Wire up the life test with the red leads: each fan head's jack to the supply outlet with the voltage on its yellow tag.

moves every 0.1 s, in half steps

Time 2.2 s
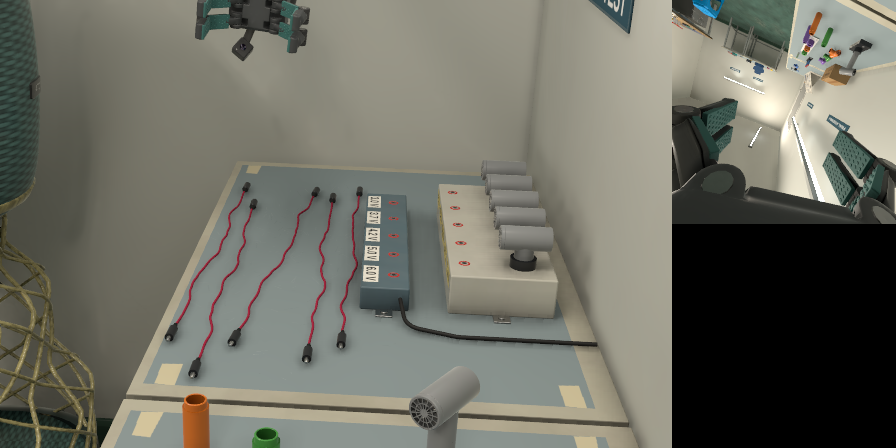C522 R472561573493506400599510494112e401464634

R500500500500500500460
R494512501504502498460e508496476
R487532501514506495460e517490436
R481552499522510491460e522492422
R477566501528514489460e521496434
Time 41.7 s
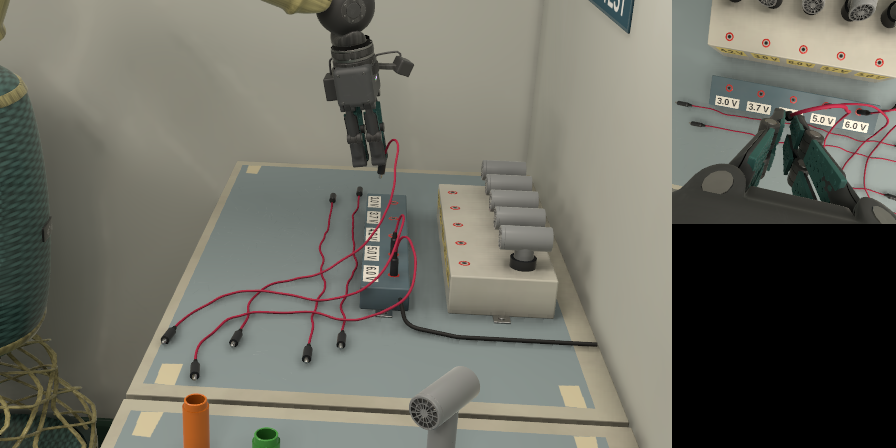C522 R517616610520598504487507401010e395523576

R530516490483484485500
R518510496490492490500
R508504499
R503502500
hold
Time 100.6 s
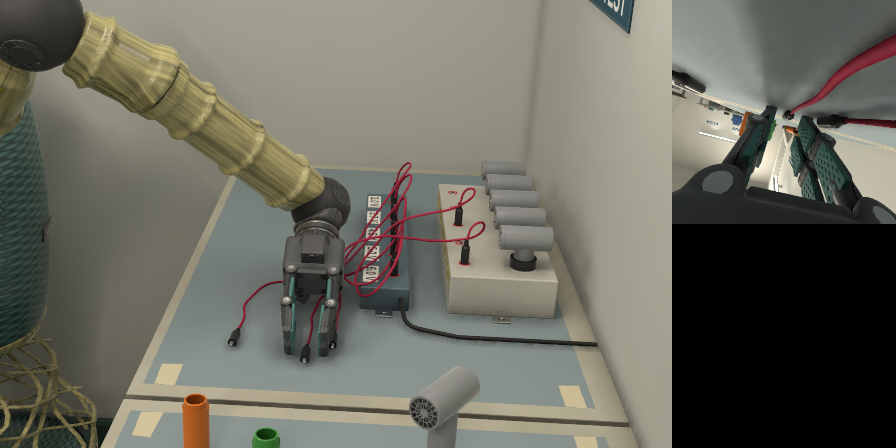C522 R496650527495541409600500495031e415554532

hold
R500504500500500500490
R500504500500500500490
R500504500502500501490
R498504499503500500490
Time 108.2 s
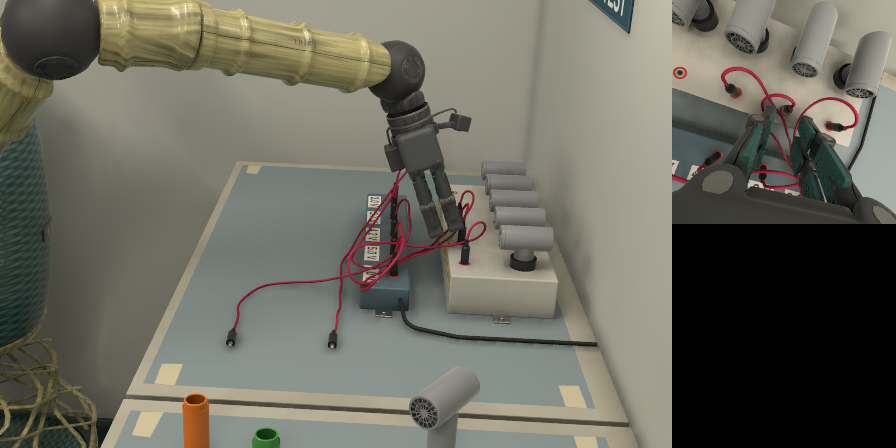C522 R543633588535593495501494400031e420557534

R466450485478478523500
R465454477478478523500e498490513
R464462471478476523500e498492509
R464468464477476525500e496490509
R464474461477478525500
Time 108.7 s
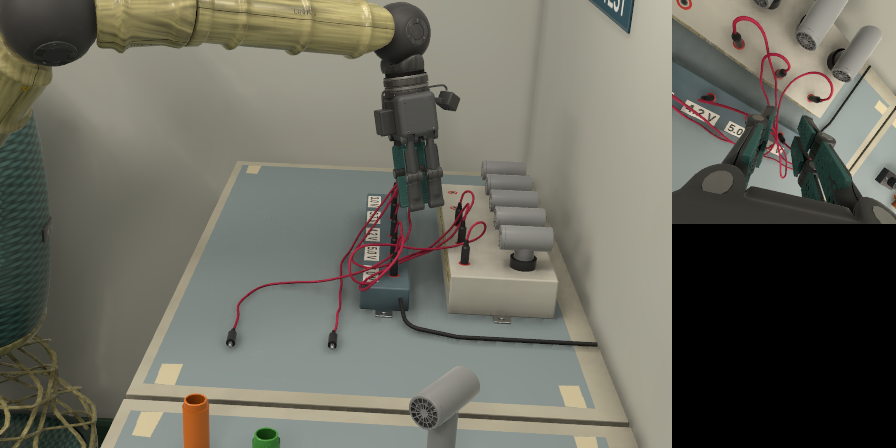C522 R533620580515597480528476407031e418553537

R464480458477478525500
R466486455477476525500
R468492452478476523500
R470496450476478522500e497496500
R471500449475478524500e499498502
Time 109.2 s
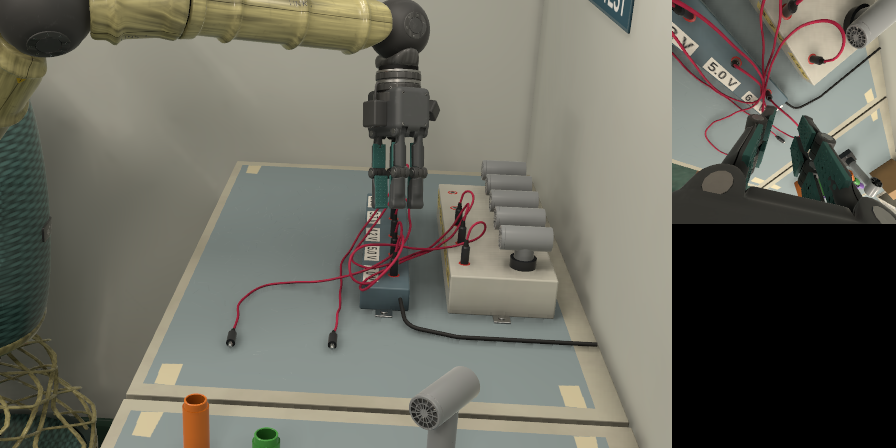C522 R524617568501593462552467421031e416551538

R472504450477478525500e500498503
R474506451477476525500e498496503
R474508451475476524500e498496503
R476510452475478524500e497498500
R477512453478478523500
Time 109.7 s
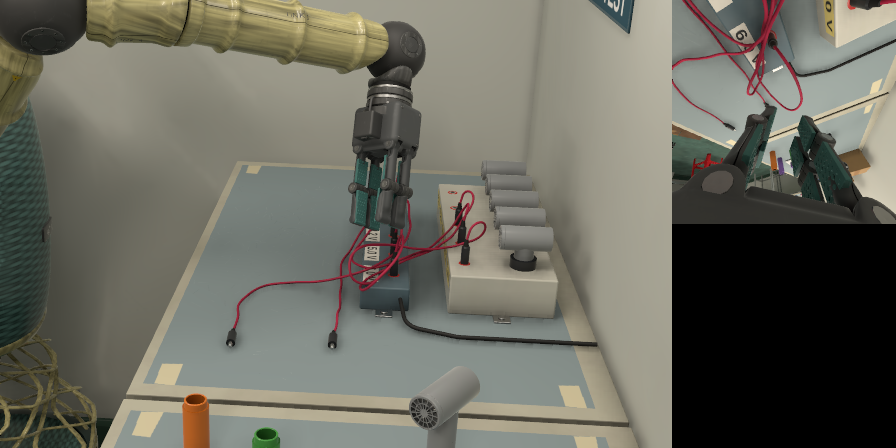C522 R518619556492583445573467440031e416551538

R476516455478478523500
R476518455478476523500
R476522458478476523500
R478526459476478522500
R478530462476478522500e503502500
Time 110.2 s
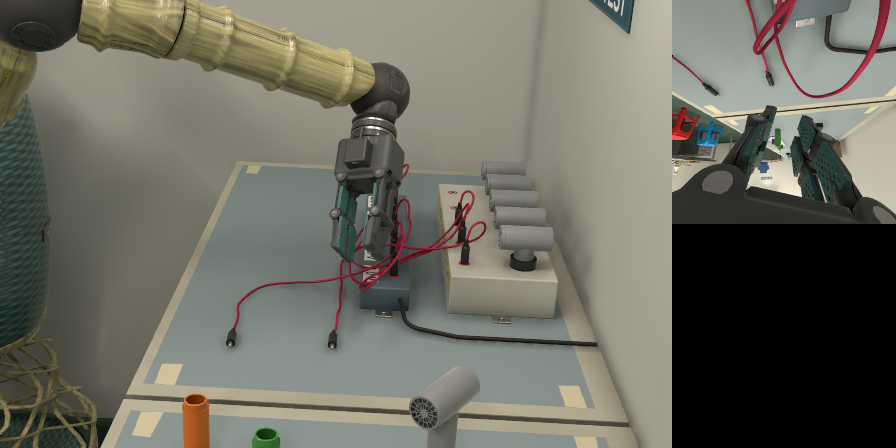C522 R511625543489566425591476466031e414549538

R482536467478476523500e506506499
R484540471478476523500e509506504
R488546476478478523500e515504511
R489552485478478523500e521506515
R493550490479478522500e526508519
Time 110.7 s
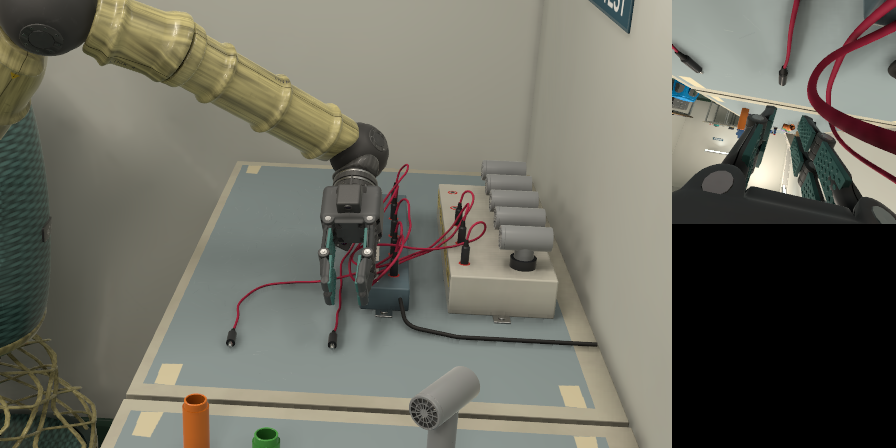C522 R508636537493549413599491487031e417551539

R498540496483482517500e523508519
R500526500489488512500e518506516
R500516503e511504508
R499506502e504502501
R500500500500500500500
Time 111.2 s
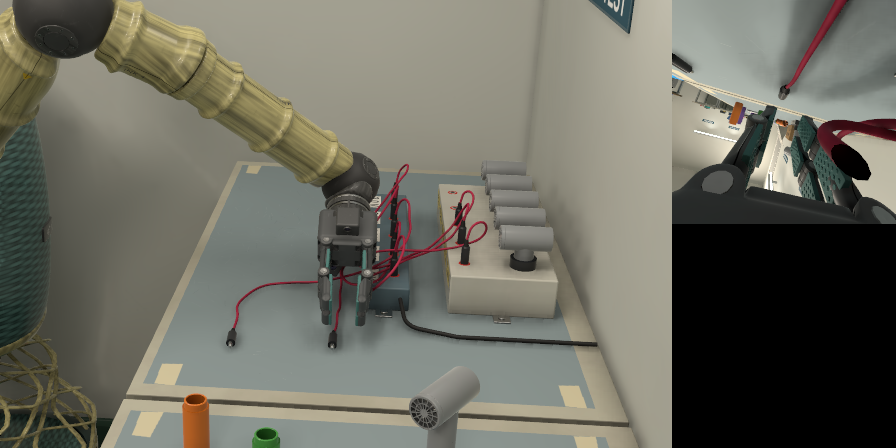C522 R508643536498541409600500497031e421552542

hold
hold
hold
R492500501
R488502503500502500500
R486504502e498492509
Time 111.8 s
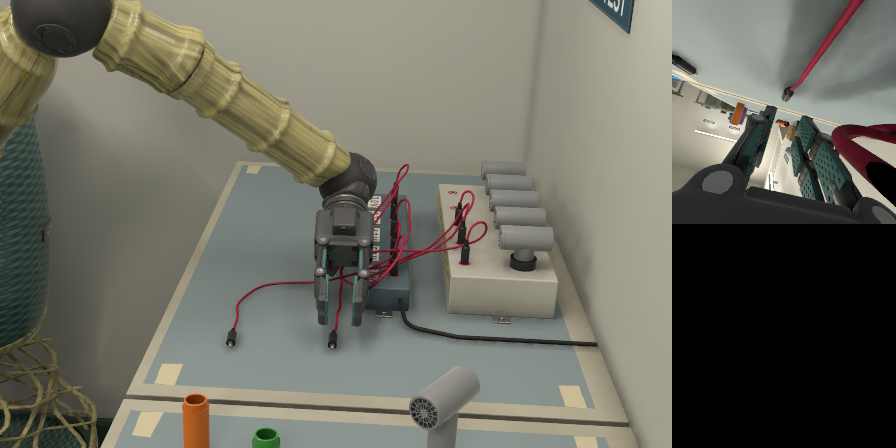C522 R506643536497541409600500497031e421552542

R489506502e499488519
R490508503500502500500e502488524
R495512504e505492524
R499522502
R499530502
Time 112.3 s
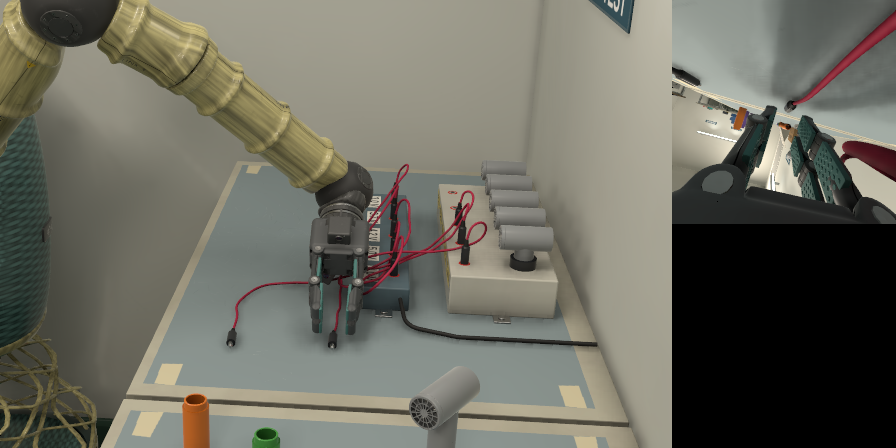C522 R504648537496541409600500496031e422550547

R500524500
R500512500
hold
hold
hold
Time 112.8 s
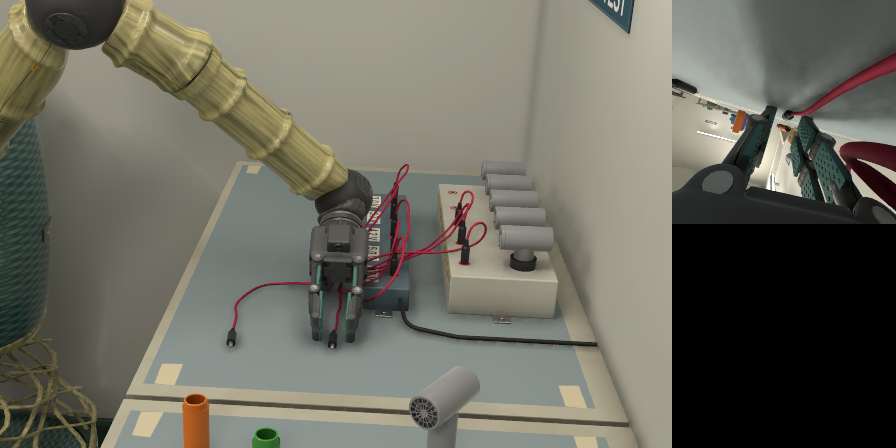C522 R504650537496541409600500496031e423551548

hold
R500504500500500500490
R500504500500500500490
R500504500500500500490
R500504500500500500478
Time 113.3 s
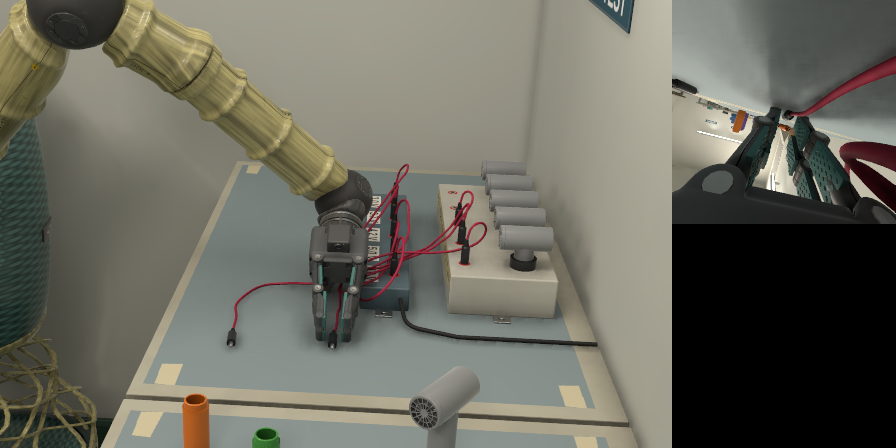C522 R504650537496540408600500496018e423551548

hold
hold
hold
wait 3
R498484506506506495500
R499464514514512488500e476490482
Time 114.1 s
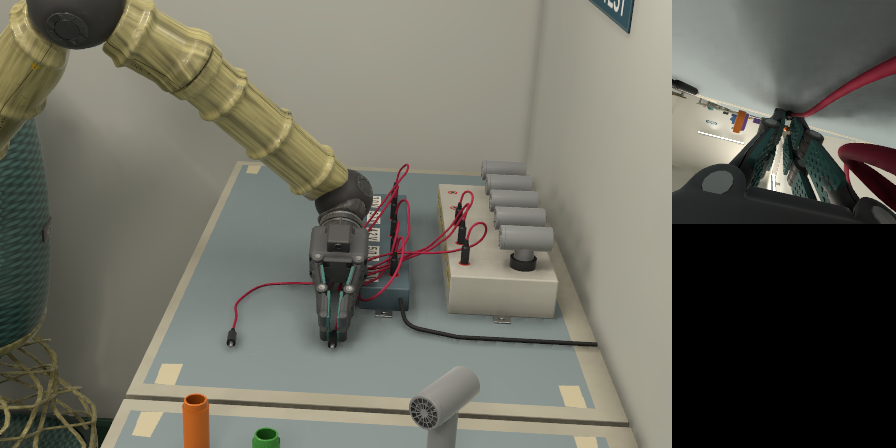C522 R504649537495541409600499494010e423550548

R502442524519518481500e471486479
R504436532521522478500e471484486
R508436540521524478500e475484494
R510438547519524477500e481486499
R514444552521522475500e487488501
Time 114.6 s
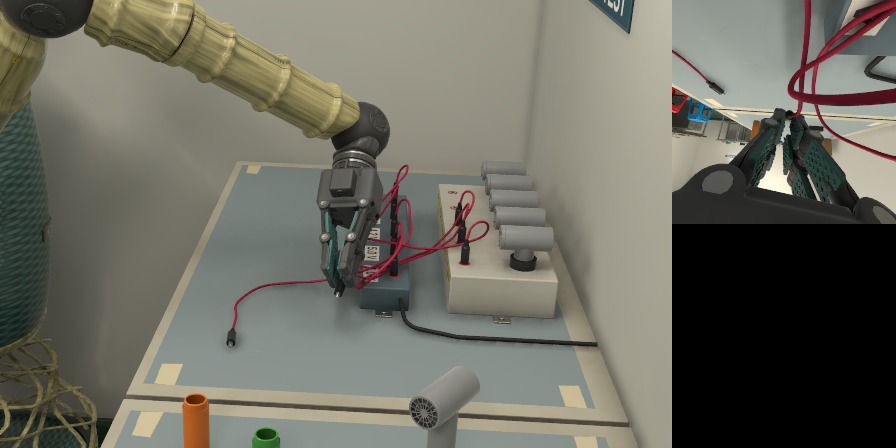C522 R506635545489557419596484476010e416546545

R516452556522522477500e490490503
R516456559522524477500e495494506
R519460561522524477500
R521466563522522477500
R520468564522522477500
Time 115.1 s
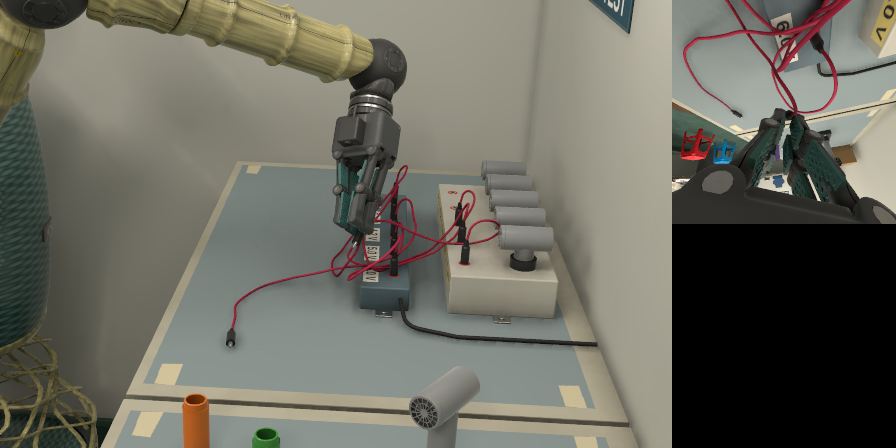C522 R511622562488576436581470449010e415544547

R521472565522522477500e503498510
R523474567522524477500e505500506
R525480568522522477500e506500509
R525480571522522477500e505498511
R525482571522522477500e505498511
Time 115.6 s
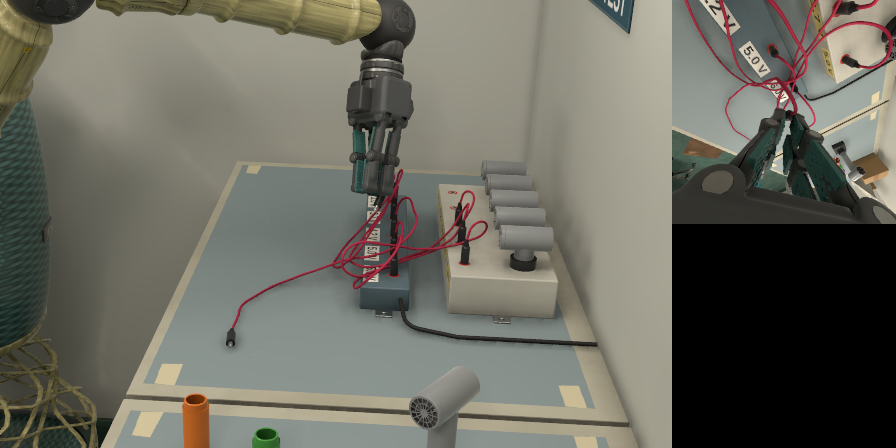C522 R517615580495589454561466428010e416543551

R526484569522522477500e503496512
R526486569523524475500e503496512
R527486572523524475500e503498512
R530488571522522477500e503498512
R532492571522522477500e505498514
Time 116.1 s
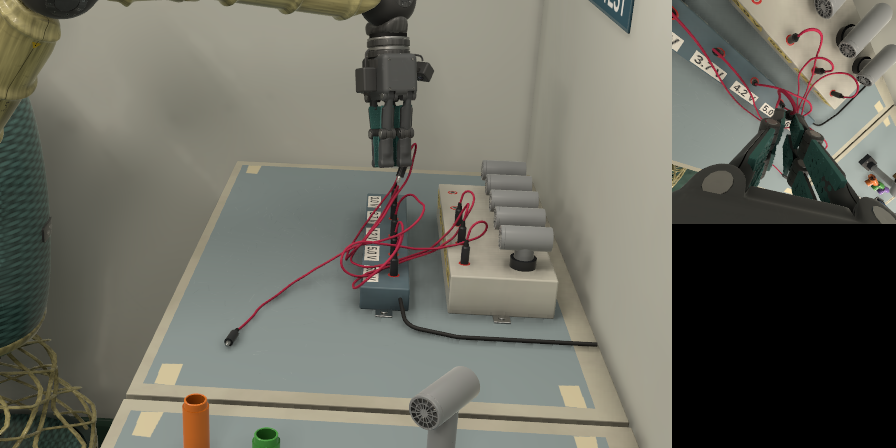C522 R524612597507595471538471412010e417543555

R535492570523522475500
R536494569523522475500
R540496567522522477500
R546500566522522477500e512500521
R551506562522522474500e516504519
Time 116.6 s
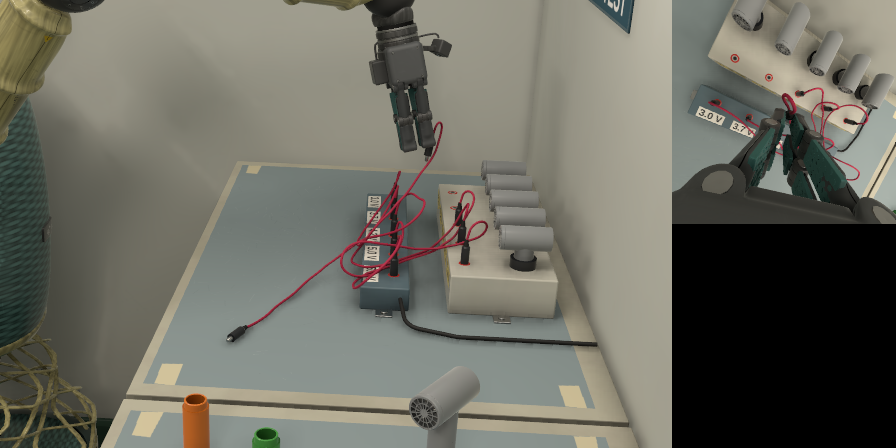C522 R536610617525596489511485402010e420542561

R553512553522522474500
R547516537519520477500
R539518521515514483500
R527514507510508490500
R514510501
